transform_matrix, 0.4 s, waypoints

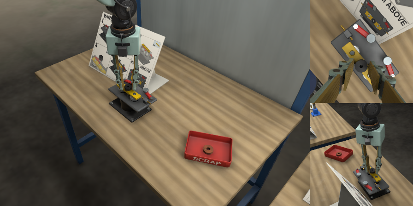R 860 -146 135, 0 0 -100, 71 -71 0, 40. Camera 350 -854 802, 51 54 -67, 73 -69 0
matrix: 0.709 0.705 -0.001 0.860 0.705 -0.709 0.000 -0.146 -0.001 -0.001 -1.000 0.135; gripper: 0.040

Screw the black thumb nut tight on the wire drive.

matrix: 0.120 0.993 0.000 0.860 0.993 -0.120 -0.001 -0.146 -0.001 0.000 -1.000 0.135
